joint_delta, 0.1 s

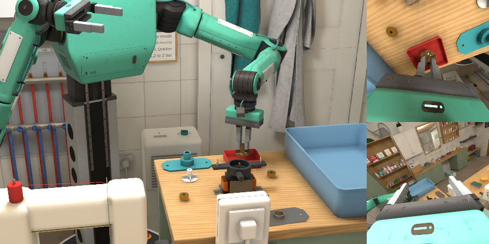R joints 42 34 -3 141 -118 73 28, 500 -166 504, 73 68 -7, 67 -72 -17, 110. L joints 54 53 -67 112 -112 91 -2, 516 264 68, 0 -1 -100, -84 -55 0, 14. Torso joints 744. Base. Camera 1683 -672 733, -79 48 -37, 52 85 0

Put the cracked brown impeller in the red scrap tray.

L498500499499497497499486 B500500500
